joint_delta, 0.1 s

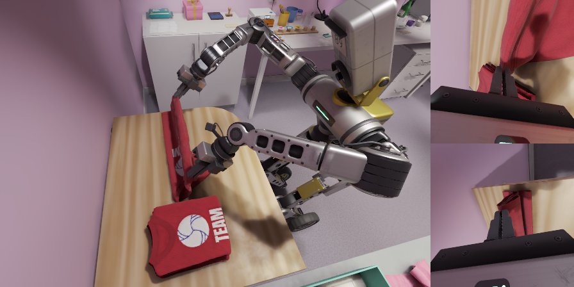R joints 126 51 -123 94 -98 55 -41, 597 -297 911, 65 -3 -76, -76 4 -65, 3. L joints 125 19 -125 85 -91 51 -25, 617 91 909, 65 -3 -76, -76 4 -65, 4. Torso joints 223. Base. Camera 663 403 1455, -21 -59 -78, -96 28 5

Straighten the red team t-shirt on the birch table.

R487524502541447489540501 L496510493540445488556501 T498 B500500500
